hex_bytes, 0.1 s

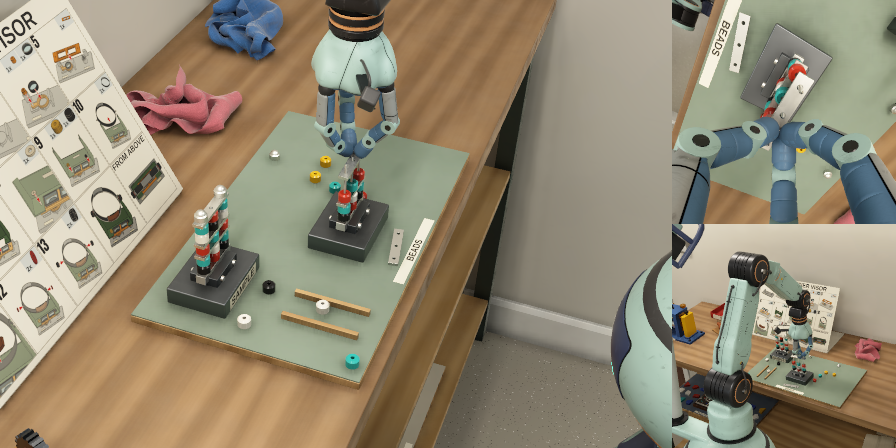R 43 681 1011, 1 100 0, -93 1 36, 0, tips 0 -13 146, 4 3 145, -5 3 145. Base. Camera 815, 2 62 78, 100 -4 0

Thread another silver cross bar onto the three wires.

803803863800800800CF2800800800800800800800800800800800800
